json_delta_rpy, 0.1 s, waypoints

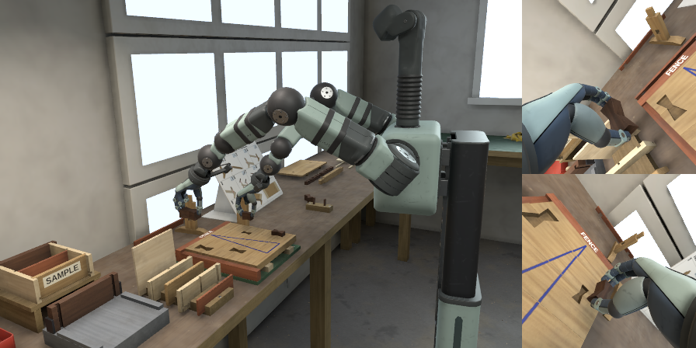R 570 -40 125, -2 -2 -100, 99 -16 -2, 28, tips 13 19 105, 20 59 105, 5 59 105, -9 36 46. L 656 188 205, 1 0 -100, -99 17 -1, 52, tips 13 -9 105, 20 -73 105, 5 -73 105, -9 -36 46. Base. Camera -16 1293 642, 36 -90 -25, -93 -36 -4

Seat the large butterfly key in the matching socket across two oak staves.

{"right": {"position": {"x": -0.2, "y": 0.0, "z": -32.7}, "rotation": {"roll": -2.2, "pitch": 2.4, "yaw": 0.7}, "grip": 0.17, "thumb": {"thumb_x": 2.3, "thumb_y": 29.9, "thumb_z": -10.9}, "index": {"index_x": -2.1, "index_y": -15.2, "index_z": -5.2}, "middle": {"middle_x": -0.4, "middle_y": -13.9, "middle_z": -6.1}, "ring": {"ring_x": 0.0, "ring_y": 0.0, "ring_z": -0.1}}, "left": {"position": {"x": 0.2, "y": 0.1, "z": -1.0}, "rotation": {"roll": -0.1, "pitch": -0.1, "yaw": 0.0}, "grip": 0.47, "thumb": {"thumb_x": 2.3, "thumb_y": -32.7, "thumb_z": -7.8}, "index": {"index_x": -1.1, "index_y": 16.2, "index_z": -1.6}, "middle": {"middle_x": -0.4, "middle_y": 17.5, "middle_z": -3.4}, "ring": {"ring_x": 0.5, "ring_y": 0.4, "ring_z": 0.3}}, "base": {"forward": -0.2, "left": 0.0, "turn_left": 0.0}}
